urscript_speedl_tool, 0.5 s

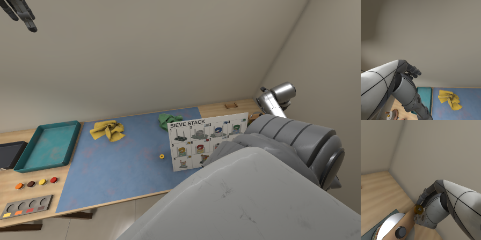R 545 599 533, 0 100 -1, 87 1 49, 27, tips 15 30 134, 25 72 135, 7 73 136, -12 69 131. L -396 113 426, 0 100 0, 69 0 -73, 104, tips 9 10 133, 25 -112 135, 6 -113 135, -11 -113 131. Base. Head -43 52. Camera 783, 0 79 62, 100 0 0

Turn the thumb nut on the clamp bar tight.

speedl(in_tool([0.002, 0.000, 0.001, 0.00, 0.00, -1.80]), a=5) # right
rq_move(240) # right
set_thumb([0.002, 0.035, -0.008]) # right
set_index([-0.002, -0.020, -0.005]) # right
set_middle([0.000, -0.014, -0.004]) # right
set_ring([0.001, -0.007, 0.000]) # right
speedl(in_tool([0.001, -0.001, 0.001, 0.00, 0.00, 0.00]), a=5) # left
rq_move(0) # left
set_thumb([0.000, 0.000, 0.000]) # left
set_index([0.000, 0.000, 0.000]) # left
set_middle([0.000, 0.000, 0.000]) # left
set_ring([0.000, 0.000, 0.000]) # left
set_base([0.000, 0.000, 0.000])
set_head([0.00, 0.00])
